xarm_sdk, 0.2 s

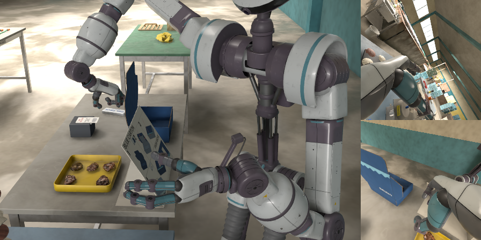R 139 -706 272, -23 -30 -93, -80 61 0, 40, tips 22 17 145, 22 99 146, 9 54 93. L 633 91 452, 41 -91 11, -91 -40 8, 119, tips 21 13 152, 30 -130 154, 6 -130 154. Base. Camera 1191 737 942, -67 -64 -39, -69 73 -1
right.set_servo_cartesian([139.0, -706.2, 272.0, -179.8, -22.1, -127.3])
right.set_gripper_position(284)
right.move_thumb(21.9, 16.5, 145.2)
right.move_index(22.0, 99.0, 146.3)
right.move_middle(8.6, 54.4, 92.7)
left.set_servo_cartesian([632.7, 90.5, 452.2, 37.2, -82.2, 76.8])
left.set_gripper_position(850)
left.move_thumb(21.4, 13.5, 151.9)
left.move_index(29.9, -129.6, 153.6)
left.move_middle(5.8, -130.1, 154.5)
base.move(0.0, 0.0, 0.0)

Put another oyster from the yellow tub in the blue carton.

right.set_servo_cartesian([177.7, -703.5, 254.0, -175.9, -19.1, -137.7])
right.move_thumb(21.6, 16.2, 145.0)
right.move_index(22.3, 98.7, 145.9)
right.move_middle(8.6, 54.7, 92.6)
left.set_servo_cartesian([633.3, 90.4, 451.8, 37.5, -82.2, 76.5])
left.move_thumb(21.3, 13.5, 151.9)
base.move(0.0, 0.1, 0.0)
